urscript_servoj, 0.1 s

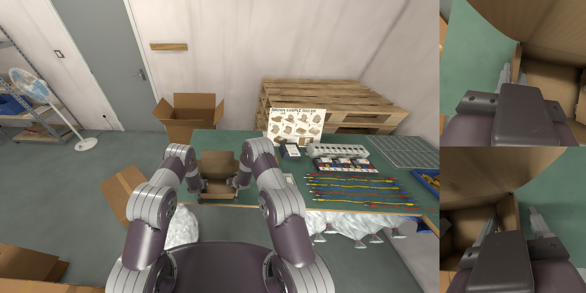R joints -13 59 8 109 2 -28 10, 521 -86 40, 53 10 -84, 5 -99 -9, 68. L joints -12 51 30 95 12 -32 -1, 524 119 25, 59 -1 -81, -1 -100 0, 13. Torso joints 840. Base. Camera 24 0 840, 71 0 -70, 0 -100 0
servoj([-0.2291, 1.0304, 0.1383, 1.8971, 0.0383, -0.4951, 0.1672]) # right
rq_move(70) # right
servoj([-0.2017, 0.8902, 0.5248, 1.6585, 0.2086, -0.5651, -0.0174]) # left
rq_move(219) # left
set_torso([0.840])
set_base([0.000, 0.000, 0.0000])

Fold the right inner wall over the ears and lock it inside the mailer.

servoj([-0.2255, 1.0517, 0.1569, 1.8943, 0.0756, -0.5669, 0.1199]) # right
rq_move(71) # right
servoj([-0.2029, 0.9051, 0.5339, 1.6485, 0.2049, -0.5988, -0.0106]) # left
rq_move(244) # left
set_base([0.000, 0.000, -0.0001])
